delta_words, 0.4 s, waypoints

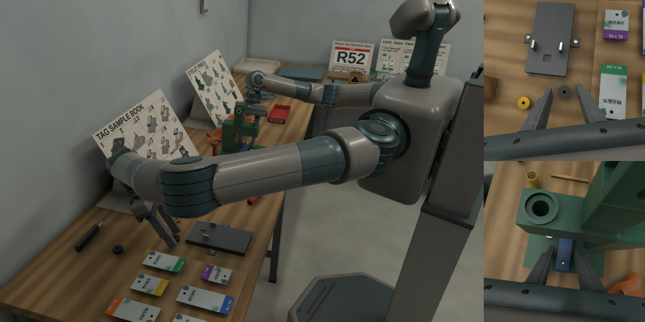R 37 710 1342, -11 91 -39, -96 0 28, 42. L -176 729 806, 42 91 -1, -2 0 -100, 49. Base. Camera 751, 1 51 86, 100 -3 0

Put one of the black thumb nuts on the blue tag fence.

R right 1 up 3 away 2 tipaway 0 close 1 L right 1 down 4 near 1 tipaway 0 close 40 B500500500
